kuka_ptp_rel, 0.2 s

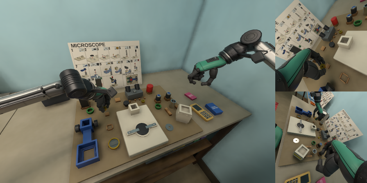R joints 67 75 -33 86 110 -91 -52, 503 -403 182, 0 0 -100, 46 89 0, 10, tips 18 30 106, 18 65 108, 6 44 74, -10 40 66, -21 39 59. L joints 92 38 -82 109 55 -69 50, 546 27 78, 0 0 -100, -92 40 0, 14, tips 15 -30 124, 24 -59 126, 6 -60 126, -10 -41 58, -22 -41 52. Torso joints 182. Base. Head -14 26. Camera 183 -23 439, 76 -22 -61, -24 -97 5

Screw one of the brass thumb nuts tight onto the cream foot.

R: PTP_REL {A1 0.05, A2 0.00, A3 0.01, A4 0.06, A5 -0.02, A6 -0.02, A7 0.07}
R: GRIP(9.7)
L: PTP_REL {A1 2.13, A2 -5.98, A3 -1.21, A4 4.23, A5 -4.06, A6 -13.24, A7 19.48}
L: GRIP(0.0)
L: SET_thumb({thumb_x 0.0, thumb_y -0.9, thumb_z 0.0})
L: SET_middle({middle_x -0.4, middle_y 1.2, middle_z 0.9})
L: SET_ring({ring_x 0.1, ring_y -0.8, ring_z -1.1})
